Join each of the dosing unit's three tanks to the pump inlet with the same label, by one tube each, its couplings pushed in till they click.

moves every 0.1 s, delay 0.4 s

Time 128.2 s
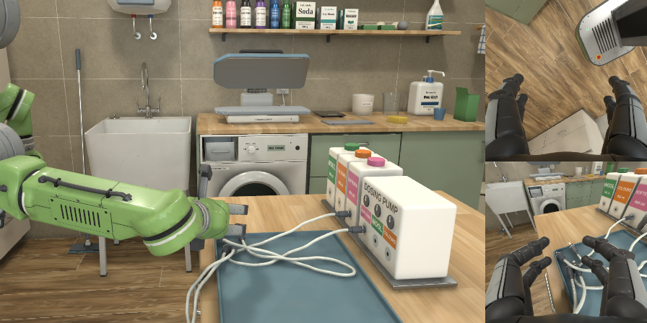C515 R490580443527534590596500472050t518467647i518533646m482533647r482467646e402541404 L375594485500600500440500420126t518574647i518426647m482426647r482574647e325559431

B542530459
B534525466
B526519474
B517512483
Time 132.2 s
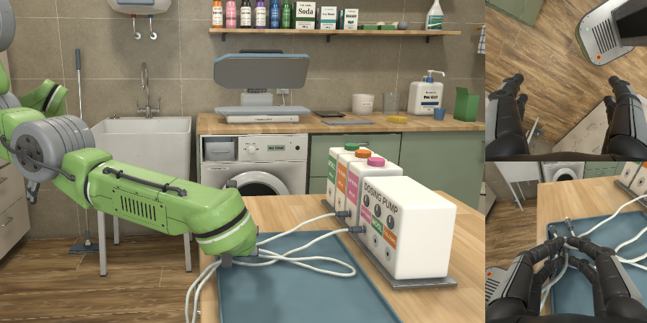C515 R497591436505554584600500494001t518492647i518509647m482510647r482490647e425540415 L380594517500600500422500438126t518574647i518426647m482426647r482574647e317559481

Rt500506497i500491496m500490496r500511495
Rt500510495i500484493m500485493r500518493
Rt500513493i500480490m500481490r500523490
Rt500513494m500481491
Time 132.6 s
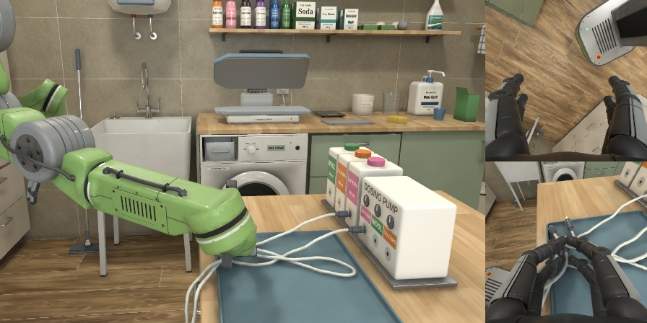C515 R497591436505554584600500494000t518495648i518507649m482510649r482490649e425540415 L380594517500600500422500438126t518574647i518426647m482426647r482574647e317559481

hold
hold
hold
hold
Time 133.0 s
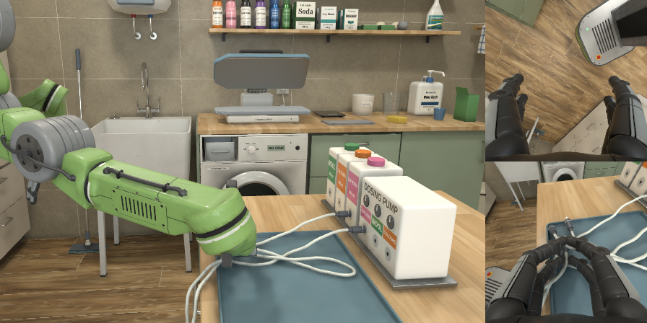C515 R497591436505554584600500494000t518496648i518506648m482509649r482491649e425540415 L380594517500600500422500438126t518574647i518426647m482426647r482574647e317559481

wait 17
R498497493500501500500
R498496486500503500500
R499494480500506500500
R500493478500508500500
R504493480501512499500
R509494485502516499500
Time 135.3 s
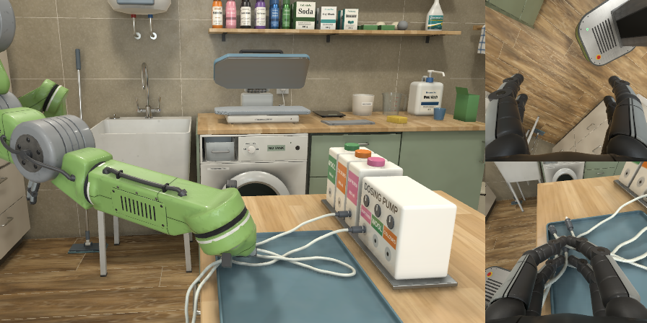C515 R497591435506554584600500493000t518496648i518506648m482509649r482491649e425539414 L380594517500600500422500438126t518574647i518426647m482426647r482574647e317559481

R513495490502518499500
R515495492502519498500
R516495493502520498500
R515495493502520499500
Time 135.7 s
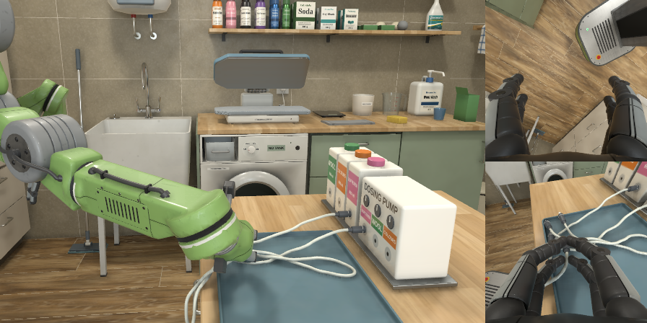C515 R498589427516554583598500481000t518496648i518506648m482509649r482491649e422539412 L380594517500600500422500438126t518574647i518426647m482426647r482574647e317559481

R515496492502519499500
R515496492502519498500
R515497492502520498500
R515498492501520498500r500521490
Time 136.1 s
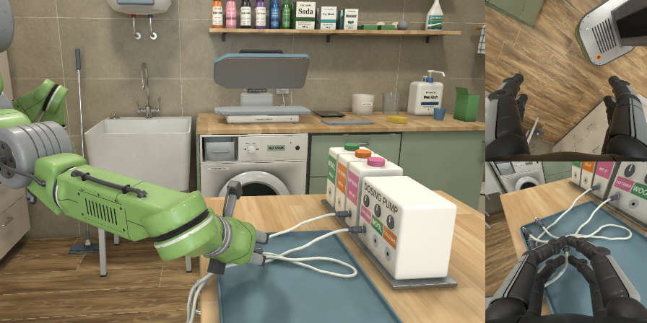C515 R506587423539551577589499455000t518496648i518506648m482509649r482491649e416542414 L380594517500600500422500438126t518574647i518426647m482426647r482574647e317559481

R515498491501519497500
R514500490501519497500
R513502489501520498500
R513503489501520497500
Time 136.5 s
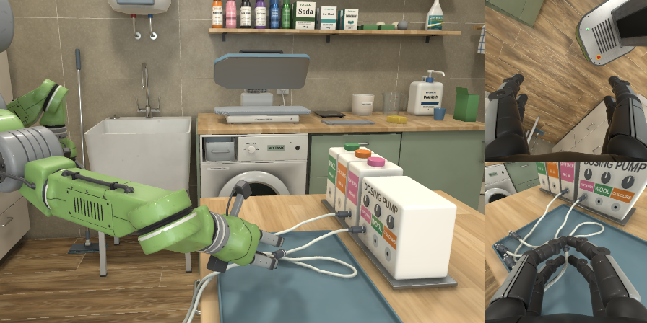C515 R513586419560548564573500431000t518496648i518506648m482509649r482491649e410545418 L380594517500600500422500438126t518574647i518426647m482426647r482574647e317559481

R513504488501520497500
R513505488501520497500
R513505488501520497500
R513505489501519497500
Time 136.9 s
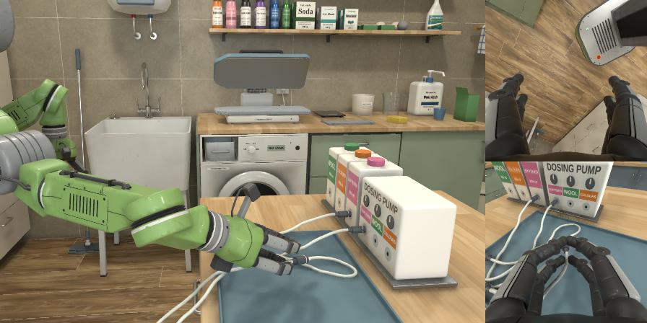C515 R521586414577545545550500414000t518496648i518506648m482509649r482491649e405548423 L380594517500600500422500438126t518574647i518426647m482426647r482574647e317559481

R512507490500517497500
R509510492500515497500
R505512495500509497500
R501512498500503497500
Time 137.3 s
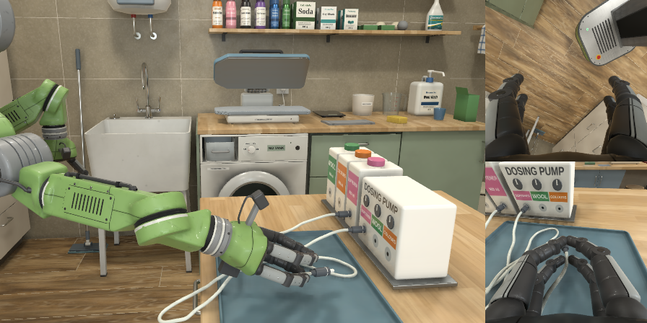C515 R527588408588541521523500403000t518496648i518506648m482509649r482491649e402550426 L380594517500600500422500438126t518574647i518426647m482426647r482574647e317559481

R499509499500501498500
hold
R498500500
hold
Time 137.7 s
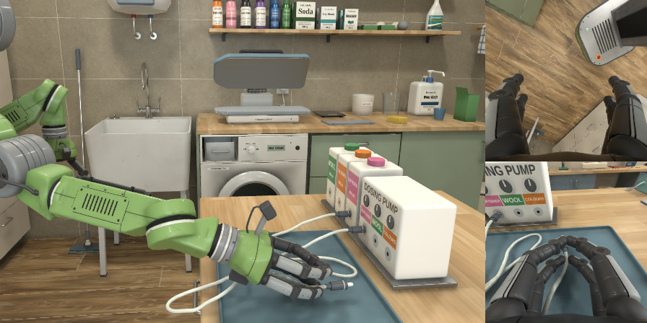C515 R532592404593538503503500400000t518496648i518506648m482509649r482491649e403551427 L380594517500600500422500438126t518574647i518426647m482426647r482574647e317559481

hold
hold
hold
hold
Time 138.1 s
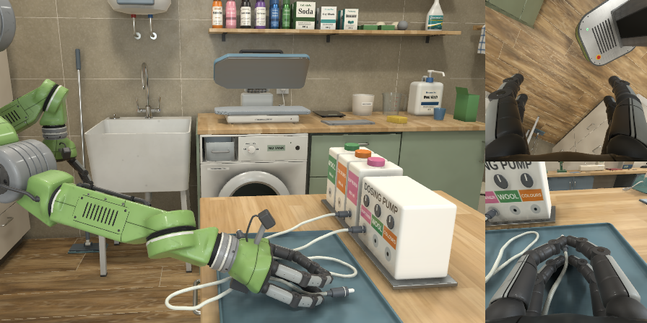C515 R532594404593536502503500400000t518496648i518506648m482509649r482491649e403553427 L380594517500600500422500438126t518574647i518426647m482426647r482574647e317559481

R499499500
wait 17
Ri500482491
Rt500505496i500489493m500488493r500513493
Rt500492499i500504497m500502497r500498497
Rt500485499i500514499m500511498r500488498
Rt500485500i500516500m500513499r500486499
